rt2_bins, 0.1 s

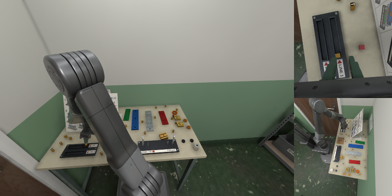R 365 358 69, 0 36 -93, 100 -8 -3, 28. Base. Camera -81 -4 678, 83 -6 -56, -7 -100 0

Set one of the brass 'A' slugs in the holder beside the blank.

0 136 116 129 120 131 118 189 128 128 128
